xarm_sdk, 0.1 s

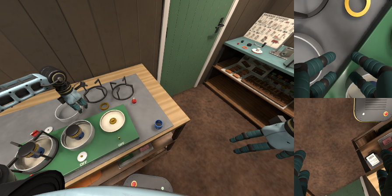R 274 -348 220, -1 0 -100, 0 100 0, 112, tips 19 -66 131, 19 66 131, -19 66 131, -19 -66 131. L 426 414 113, 0 -1 -100, -41 -91 1, 22, tips 19 19 131, 19 -19 131, -19 -19 131, -19 19 131. Base. Camera 128 9 611, 63 7 -77, 11 -99 0
right.set_servo_cartesian([274.0, -347.9, 219.6, 179.9, -0.3, 180.0])
right.set_gripper_position(850)
right.move_thumb(18.6, -65.9, 131.1)
right.move_index(18.6, 65.7, 131.2)
right.move_middle(-18.6, 65.7, 131.2)
right.move_ring(-18.6, -65.7, 131.2)
left.set_servo_cartesian([426.0, 414.3, 112.7, 179.4, -0.2, -24.0])
left.set_gripper_position(168)
left.move_thumb(18.8, 19.3, 131.3)
left.move_index(18.6, -19.0, 131.0)
left.move_middle(-18.6, -18.7, 131.2)
left.move_ring(-18.6, 19.1, 131.2)
base.move(0.0, 0.0, 0.0)

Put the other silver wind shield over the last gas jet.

right.set_servo_cartesian([273.9, -347.8, 219.6, 180.0, -0.3, 180.0])
left.set_servo_cartesian([436.7, 462.0, 93.1, 180.0, -0.3, -13.0])
left.set_gripper_position(167)
left.move_thumb(18.0, 19.4, 130.9)
left.move_index(18.6, -18.9, 131.4)
left.move_middle(-18.6, -18.6, 131.6)
left.move_ring(-18.6, 19.1, 131.4)
base.move(0.0, -0.1, 0.0)
